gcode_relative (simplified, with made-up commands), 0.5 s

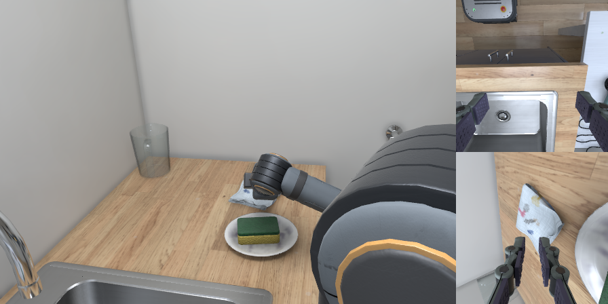R 589 -373 76, 24 -78 -58, -6 59 -81, 19. L 402 338 236, 0 0 -100, 0 100 0, 106. Camera 440 455 546, 24 -88 -40, -97 -24 -6

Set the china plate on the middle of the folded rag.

T1 G91 G1 X-80.9 Y47.2 Z-4.2 A-7.8 B0.8 C36.6 S18.5
